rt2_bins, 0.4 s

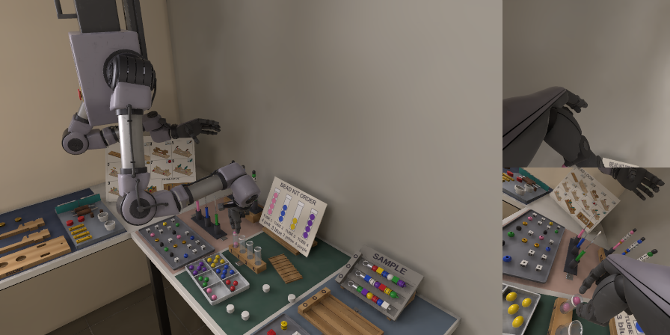R 303 -244 862, 0 0 -100, 16 99 0, 8, tips 14 30 124, 22 60 126, 5 45 63, -12 42 56, -28 40 51. L 344 108 1104, 40 -89 -22, -88 -30 -37, 96, tips 15 12 123, 26 -105 124, 5 -106 125, -16 -106 121, -40 -102 103. Base. Camera -98 -1221 1560, 39 82 -41, 90 -44 -3

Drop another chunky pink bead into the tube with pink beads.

0 124 126 130 128 128 132 228 129 130 128 128 129 127 128 128 132 128 126 135 128 128 131 128 128 128 128 128 128 0 128 128 128 128 128 128 128 128 128 128 128 128 128 128 128 128 128 128
